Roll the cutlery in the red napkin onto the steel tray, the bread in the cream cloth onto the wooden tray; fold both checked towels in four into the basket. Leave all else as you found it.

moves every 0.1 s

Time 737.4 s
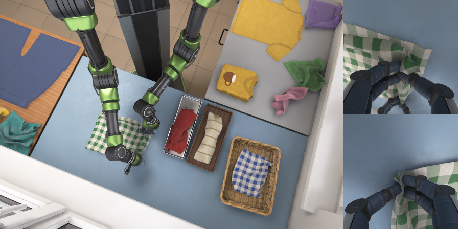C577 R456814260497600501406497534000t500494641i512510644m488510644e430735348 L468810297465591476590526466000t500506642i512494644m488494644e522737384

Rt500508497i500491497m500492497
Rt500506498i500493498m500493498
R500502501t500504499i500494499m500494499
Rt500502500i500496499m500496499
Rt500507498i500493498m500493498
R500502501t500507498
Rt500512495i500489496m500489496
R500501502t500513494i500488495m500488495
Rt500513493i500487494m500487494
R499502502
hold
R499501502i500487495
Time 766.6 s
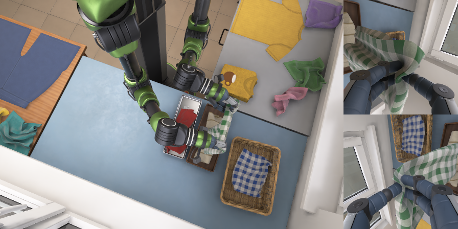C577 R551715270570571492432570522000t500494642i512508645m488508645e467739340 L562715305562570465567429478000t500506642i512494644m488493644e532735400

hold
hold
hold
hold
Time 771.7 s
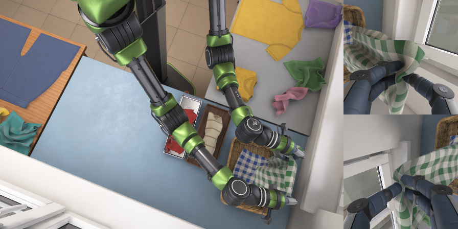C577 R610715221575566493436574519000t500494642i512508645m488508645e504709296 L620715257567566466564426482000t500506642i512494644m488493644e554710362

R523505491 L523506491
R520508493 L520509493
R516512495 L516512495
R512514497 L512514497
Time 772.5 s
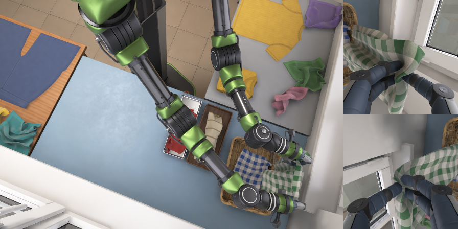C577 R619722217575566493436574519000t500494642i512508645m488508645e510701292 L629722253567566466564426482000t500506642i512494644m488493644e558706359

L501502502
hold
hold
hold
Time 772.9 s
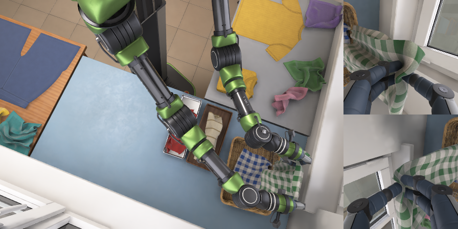C577 R619723217575566493436574519000t500494642i512508645m488508645e511700291 L630723253567566466564426482000t500506642i512494644m488493644e558706359

hold
hold
R499498503 L499499502
R498497504
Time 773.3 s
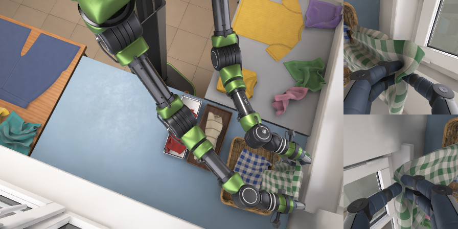C577 R619723217575566493436574519000t500494642i512508645m488508645e510700291 L630723253567566466564426482000t500506642i512494644m488493644e558706359

hold
hold
hold
hold
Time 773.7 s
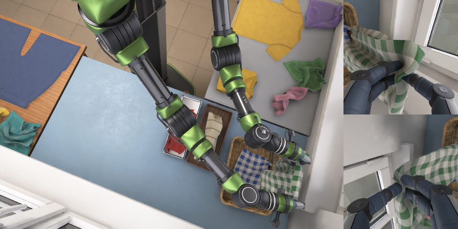C577 R619723217575566493436574519000t500494642i512508645m488508645e510701292 L630723253567566466564426482000t500506642i512494644m488493644e558706359

hold
hold
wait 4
L500498503
hold
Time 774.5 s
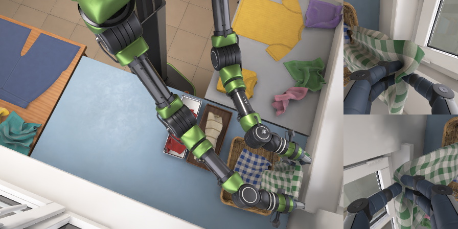C577 R619723217575566493436574519000t500494642i512508645m488508645e510701292 L630723253567566466564426482000t500506642i512494644m488493644e558706359

R499498502e502501498 Le502502498
Re502505498 L500498502e502506497
Re502510497 Le502510496
R500497502e503512497 Le502512496
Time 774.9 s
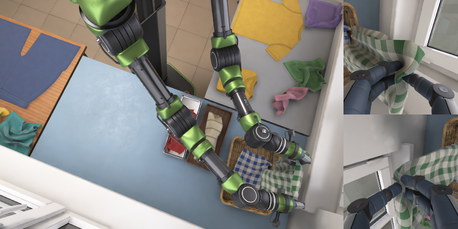C577 R619723217575566493436574519000t500494642i512508645m488508645e510703292 L630723253567566466564426482000t500506642i512494644m488493644e558708359

Re503514497 Le502514496
Re503516497 Le502516495
Re503518496 Le502518495
Re504519496 Le502519494
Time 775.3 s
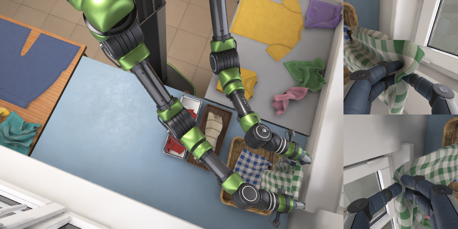C577 R619722217575566492436574519000t500494642i512508645m488508645e511709291 L630723253567566466564426482000t500506642i512494644m488493644e558714358

Re504519496 Le503520494
Re504519495 Le503519494
Re504519495 Le503519493
Re504519495 Le503519493
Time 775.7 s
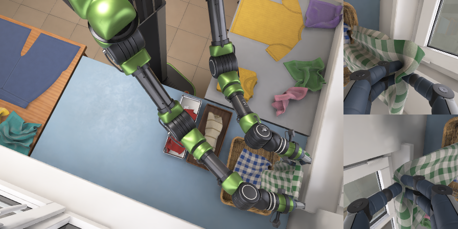C577 R619722217575566492436574519000t500494642i512508645m488508645e511716290 L630723253567566466564426481000t500506642i512494644m488493644e559720357

Re505518495 Le503519492
Re505518494 Le503518492
Re505517494 Le503518492
R499499502e505515495 Le503516493
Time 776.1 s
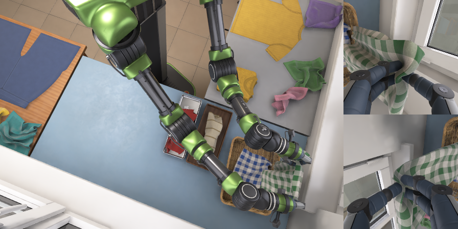C577 R619722217575566493436574519000t500494642i512508645m488508645e512722289 L630723253567566466564426482000t500506642i512494644m488493644e559727355

Re504513495 Le503513493
Re504510496 Le502510495
Re503507496 Le502508495
R500499502 L499499502500500500500
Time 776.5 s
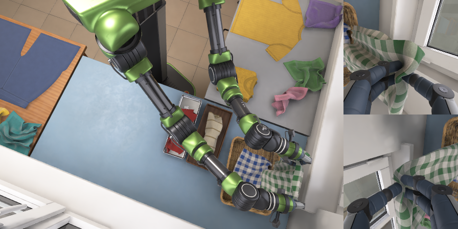C577 R619722217575566493436574519000t500494642i512508645m488508645e513727288 L630722253567566466564426482000t500506642i512494644m488493644e560731353

hold
hold
L500500502
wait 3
R500500502 L500500502
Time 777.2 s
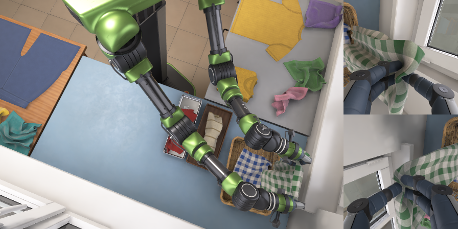C577 R619723217575566493436574519000t500494642i512508645m488508645e513727288 L630723253567566466564426481000t500506642i512494644m488493644e560732353

R500501502499500501500 L500501502501499501500
R500502501499501503500 L500503501502499502500
R499504501499502504500 L499504500503498502500
R499506500499502505500 L499507500505497503500
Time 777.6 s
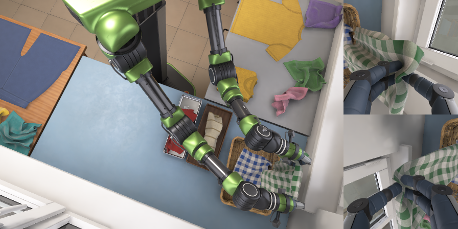C577 R619724217573568491434573519000t500494642i512508645m488508645e514727288 L630724253566568468566427480000t500506642i512494644m488493644e560731352

R499508500499502505500 L499508500505496503500
R500509500499503506500 L500508499506496504500
R500509500499503506500 L500509499506496504500
R500508500499503506500 L500508500505496504500
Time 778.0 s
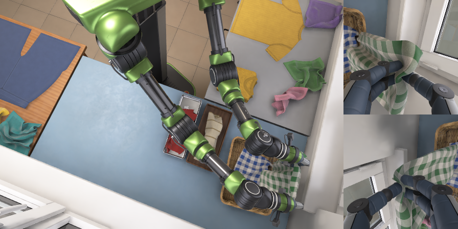C577 R619727216568572489430569521000t500494642i512508645m488508645e515727288 L629727252564573476569431479000t500506642i512494644m488493644e560727350

R499507500499502505500 L499507501505496504500
R499505501499502504500 L499505501
R499503501499501503500 L499503501503498502500
R500501501499501502500
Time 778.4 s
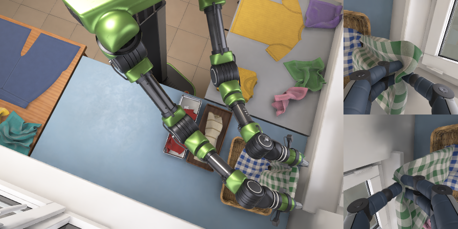C577 R618729216565575487428566521000t500494642i512508645m488508645e515727289 L629729252563575481572434478000t500506642i512494644m488493644e560723348

hold
hold
hold
hold
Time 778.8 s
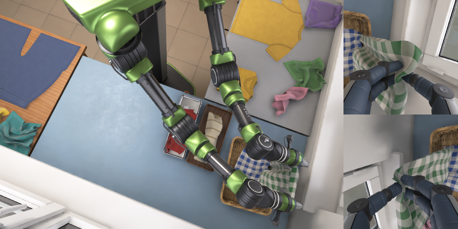C577 R618729215564576486427565521000t500494642i512508645m488508645e516726289 L629729252563576481572435478000t500506642i512494644m488493644e560722347

hold
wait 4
R500500502 L500500502
R501501502 L500501501499499499500
R502504501499499499500 L501504501
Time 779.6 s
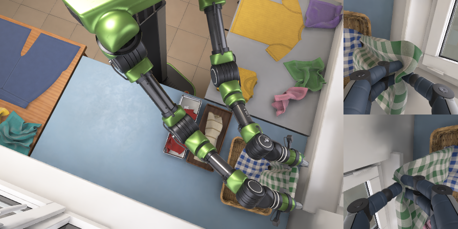C577 R619729215564576486427565521000t500494642i512508645m488508645e516726289 L629729252563575481572434478000t500506642i512494644m488493644e560722347

R504507499499499498500 L501507500499498498500
R505509498498499497500 L502509499499498498500
R507510496498499497500 L502510498499498497500
R509509496498499496500 L504509497499498497500
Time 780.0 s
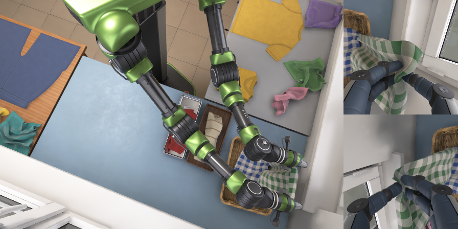C577 R620732214566574486429567520000t500494642i512508645m488508645e516726289 L630732251565574482571433480000t500506642i512494644m488493644e560722347

R511508496499499496500 L505508497499499496500
R512506496499499496500 L508506497499499496500
R513504496499500496500 L509505497499500496500
R512504496499500496500 L509504497499500496500
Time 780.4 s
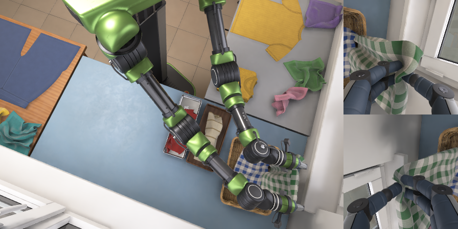C577 R624735212569571486431571518000t500494642i512508645m488508645e517723288 L632735249568571482569430482000t500506642i512494644m488493644e560720346

R511505497 L508505498499500496500
R508506498499500497500 L505506499
R505508499 L503508500
R502508501 L501508501
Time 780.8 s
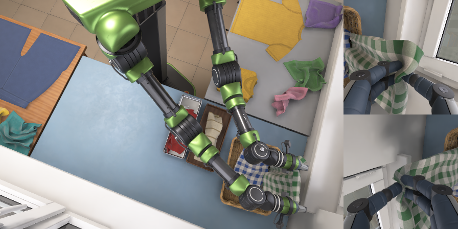C577 R627737211571569485434573518000t500494642i512508645m488508645e518721287 L634736248570569482566427482000t500506642i512494644m488493644e561718345

R500507502 L500508502
R499506503 L499507503
R498504503
L499502503
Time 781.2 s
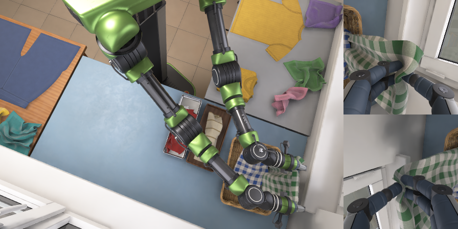C577 R627739211572568485434573518000t500494642i512508645m488508645e518721287 L634739248571568482566427482000t500506642i512494644m488493644e561718346

hold
R499499502
L500499502
hold
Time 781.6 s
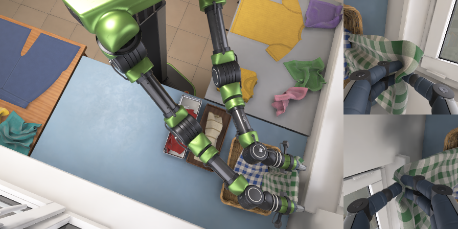C577 R627740211572568485434573518000t500494642i512508645m488508645e518721287 L634740248570569482566427482000t500506642i512494644m488493644e561718346

hold
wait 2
R498498503 L498499503
R496499504 L497499504
R492500505499500501500 L493501504
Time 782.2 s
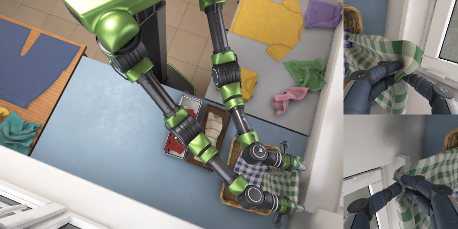C577 R627740211572568485434573517000t500494642i512508645m488508645e518721287 L634740248570569482566427482000t500506642i512494644m488493644e561718346

R488501505499500502500 L490501505499499501500
R485502506 L487502506499499502500
R483502506499499502500 L485503507499499502500
R481503507500499503500 L484503507499499502500
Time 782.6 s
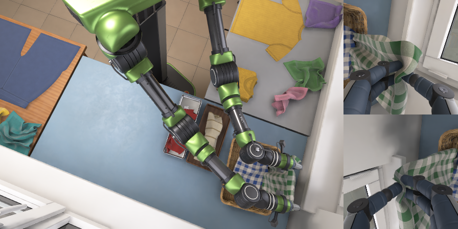C577 R623741212570569485433572517000t500494642i512508645m488508645e515726289 L631741249570569482567428483000t500506642i512494644m488493644e559721346

R481503507499499503500 L483504507499499502500
R480504507500499503500 L483503507499499503500
R481504506500500503500 L484503506
R482505506500500503500 L485505506500500503500
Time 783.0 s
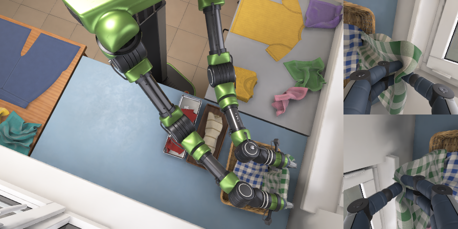C577 R617742213568571485430570516000t500494642i512508645m488508645e512732290 L625742250568571482569430485000t500506642i512494644m488493644e557725348

R483505506501500503500 L485505506501500503500
R484506507501500503500 L486506506501501503500
R485505506501501503500 L486506506501501503500
R485506506501501503500 L487507506501501503500
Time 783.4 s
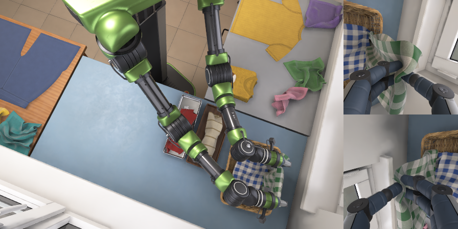C577 R612744215566574485428568517000t500494642i512508645m488508645e509736291 L621744252566573482571432484000t500506642i512494644m488493644e555728349

R485506506501501503500 L487506505501501503500
R484507505502501503500 L487507505501501503500
R484507505502501503500 L487507505501501503500
R485506505502501503500 L487507505501501503500
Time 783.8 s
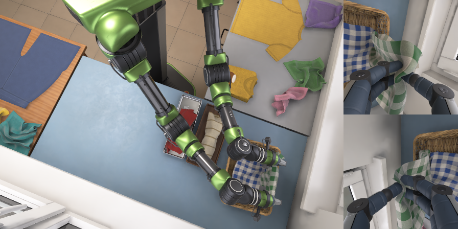C577 R608747216564576486427565518000t500494642i512508645m488508645e507739293 L617747252563575482573434482000t500506642i512494644m488493644e553730350

R485506506501501503500 L487506505501502503500
R486506506501501503500 L488505505501501503500
R488505505 L489505505501501503500
R491504504501500502500 L492504504
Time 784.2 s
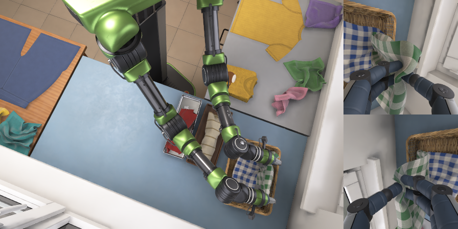C577 R603749217561578486425563520000t500494642i512508645m488508645e505742294 L613749254560578482575437480000t500506642i512494644m488493644e552732352

R493503503 L494503503
hold
hold
hold
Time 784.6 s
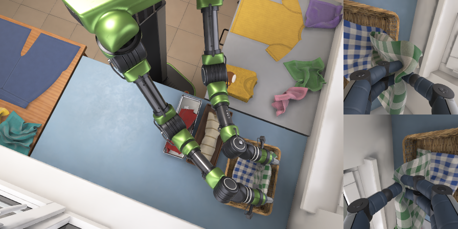C577 R601750217560579487424561521000t500494642i512508645m488508645e504743294 L611750254559578482576438480000t500506642i512494644m488493644e551733352

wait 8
R499500502 L499500503
R498501502 L497501503500501501500
R495503503 L495504504
R492505504500501501500 L492506504
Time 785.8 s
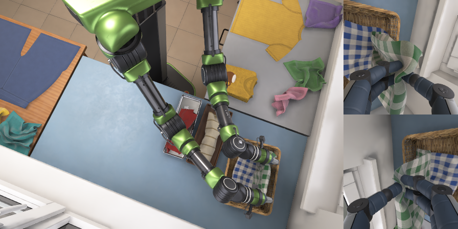C577 R600751217560579487424562521000t500494642i512508645m488508645e504743295 L611751254559579482576438479000t500506642i512494644m488493644e551734352

R489508504 L490508505500501501500
R487511505501500502500 L488510505500501502500
R486512505 L487511505
R486511505501500501500 L486511505500501502500
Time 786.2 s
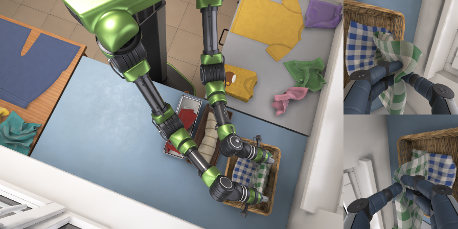C577 R597754218559580487423560522000t500494642i512508645m488508645e501746296 L607754255558580481577440478000t500506642i512494644m488493644e550736354

R486512506501500501500 L486512505500501502500
R486512506501501502500 L486512506500501502500
R486511505 L486512506500501502500
R486512505 L486511506500501502500
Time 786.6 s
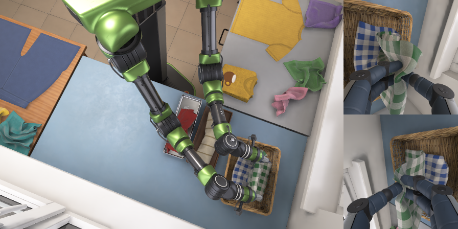C577 R592758220558581488422559523000t500494642i512508645m488508645e499749298 L603758256556581481578441478000t500506642i512494644m488493644e548739356

R486512505501500501500 L486512505500501502500
R486512505501500502500 L486513505500501502500
R486513505 L487513505500501502500
R486514505 L487514505
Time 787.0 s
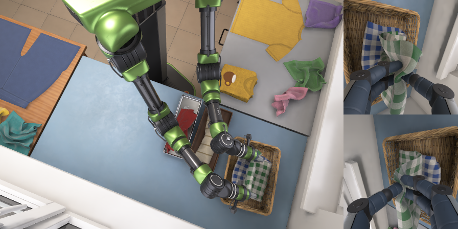C577 R588762221556582488422557523000t500494642i512508645m488508645e496751300 L598762257554582480579443477000t500506642i512494644m488493644e546741358

R486515506501500501500 L487515506500500502500
R487515506501500501500 L487515506
R487515505501499502500 L487515506500500502500
R487516505 L487516505
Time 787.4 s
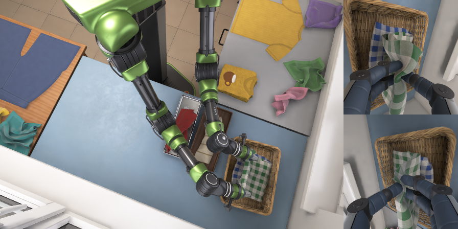C577 R584767222555583489421556524000t500494642i512508645m488508645e493754302 L594767259552583480580444476000t500506642i512494644m488493644e544743360

R487516505 L487517505500501502500
R487516505501500502500 L487516505
R487516506 L487516505500501502500
R487515506 L487515506
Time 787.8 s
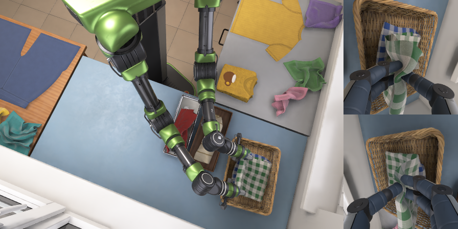C577 R580772223554584490420555524000t500494642i512508645m488508645e491756304 L590772260551584480580446476000t500506642i512494644m488493644e543745361

R488514505501500501500 L488515506500500502500
R489513505 L489513505
R491510504 L491510504
R493507503500500501500 L494507503
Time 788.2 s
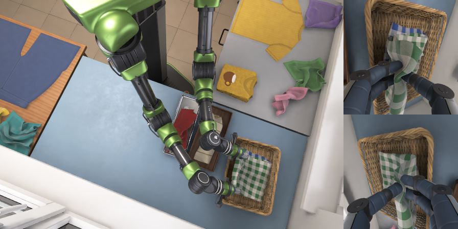C577 R576777224553584491419554524000t500494642i512508645m488508645e488758306 L587777261549585480581447476000t500506642i512494644m488493644e542747363

hold
hold
hold
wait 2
Re502502497 Le501503499
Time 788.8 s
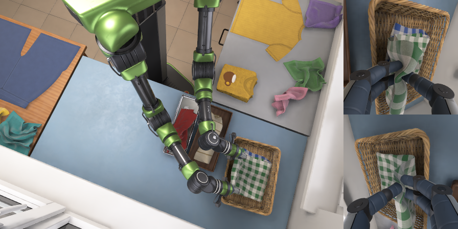C577 R575778225553585491419553524000t500494642i512508645m488508645e488759307 L586778261549585480581447476000t500506642i512494644m488493644e541747363

R500498501e502505497 L499498502e501506499
Re502508496 Le501509498
Re503510495 Le501512497
Re503513495 L500498501e501514497
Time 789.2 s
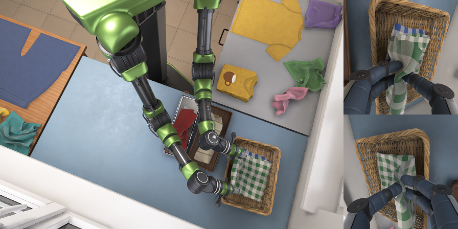C577 R575778224553585491419553524000t500494642i512508645m488508645e488761306 L586778261549585480581447476000t500506642i512494644m488493644e541750363

Re504516494 Le501517496
Re504519493 Le501519495
Re505520492 Le501521495
R500498502e505521492 Le501522494
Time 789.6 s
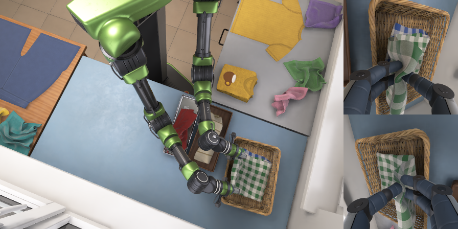C577 R575778224553585491419553524000t500494642i512508645m488508645e489767304 L586778261549585480581447476000t500506642i512494644m488493644e541756362

Re505521491 Le501522494
Re505521491 Le501522494
Re506520490 Le501521493
Re506519491 Le501520493
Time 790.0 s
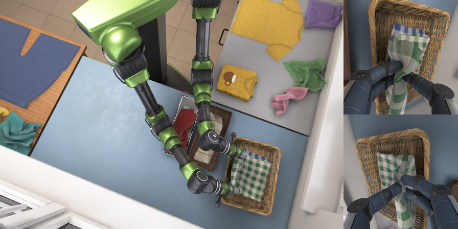C577 R575778225553585491419553524000t500494642i512508645m488508645e490774302 L586778261549585480581447476000t500506642i512494644m488493644e541763360

Re505517491 Le502517494
R500499501e505514492 Le501515494
Re504511493 L500500502e501512495
Le501509496
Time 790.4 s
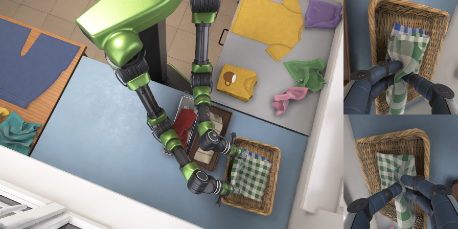C577 R575778225553585491419553524000t500494642i512508645m488508645e492779300 L586778261549585480581447476000t500506642i512494644m488493644e541768359

R500500502
hold
hold
hold
hold
